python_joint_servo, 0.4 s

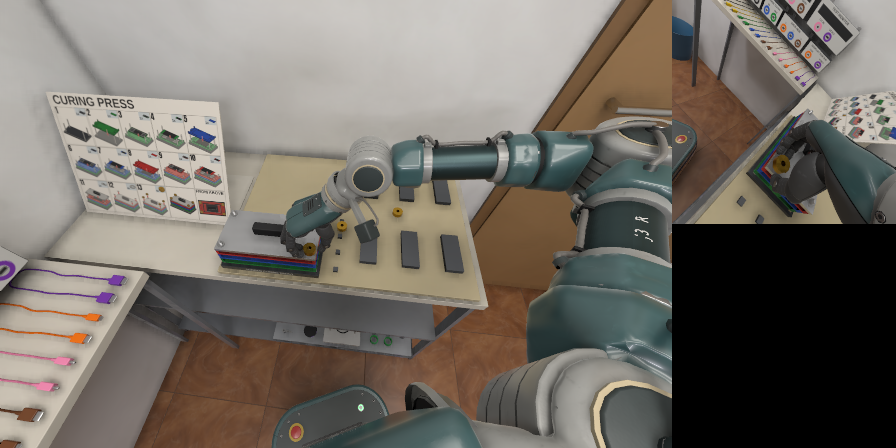R joints 89 58 -98 125 94 -47 -17, 405 -57 110, 0 0 -100, 18 98 0, 29, tips 15 25 124, 24 69 125, 6 69 125, -10 40 62, -21 39 56. Torso joints 608. Base. Head -17 53. Camera 123 -26 571, 57 -17 -80, -29 -96 0
arm.servo_j([1.545, 1.014, -1.719, 2.177, 1.635, -0.813, -0.297])
arm.gripper.move(0.029)
arm.move_thumb(0.015, 0.025, 0.124)
arm.move_index(0.024, 0.069, 0.125)
arm.move_middle(0.006, 0.069, 0.125)
arm.move_ring(-0.010, 0.040, 0.062)
arm.move_little(-0.021, 0.039, 0.056)
torso.move(0.608)
base.move(0.000, 0.000, 0.000)
head.move(-0.299, 0.931)

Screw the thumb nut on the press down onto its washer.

arm.servo_j([1.429, 0.826, -1.545, 1.893, 2.043, -1.257, -1.205])
arm.gripper.move(0.028)
arm.move_thumb(0.015, 0.026, 0.124)
arm.move_index(0.024, 0.068, 0.125)
arm.move_middle(0.006, 0.067, 0.125)
arm.move_ring(-0.010, 0.040, 0.066)
arm.move_little(-0.021, 0.039, 0.060)
head.move(-0.297, 0.931)
